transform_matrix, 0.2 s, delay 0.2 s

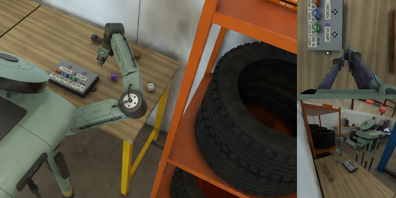R 671 41 137, 0 34 -94, 100 3 1, 8. Base. Camera -201 -571 1234, 57 21 -80, 45 -89 9
matrix: -0.035 0.999 -0.001 0.671 0.940 0.033 0.340 0.041 0.340 0.011 -0.941 0.137; gripper: 0.008
base: 0.000 0.000 0.000

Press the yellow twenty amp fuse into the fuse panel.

matrix: -0.024 1.000 -0.007 0.584 0.940 0.025 0.340 0.069 0.340 0.002 -0.940 0.120; gripper: 0.000
